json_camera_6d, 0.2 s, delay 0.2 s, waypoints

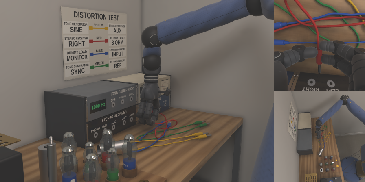R 57 137 1205, -1 98 19, -50 16 -85, 3, tips 0 -15 158, 15 8 160, -15 14 159. Base. Camera 403, 0 -98 -19
{"arm": {"position": [0.057, 0.137, 1.205], "rotation": [0.868, 0.100, -0.487, -0.497, 0.161, -0.853], "gripper": 0.003, "thumb": [0.000, -0.015, 0.158], "index": [0.015, 0.008, 0.160], "middle": [-0.015, 0.014, 0.159]}, "base": [0.000, 0.000, 0.000]}

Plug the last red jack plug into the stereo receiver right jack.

{"arm": {"position": [0.047, 0.144, 1.225], "rotation": [0.876, 0.101, -0.472, -0.483, 0.165, -0.860], "gripper": 0.000, "thumb": [0.000, -0.001, 0.149], "index": [0.015, -0.003, 0.153], "middle": [-0.015, 0.004, 0.154]}, "base": [0.000, 0.000, 0.000]}
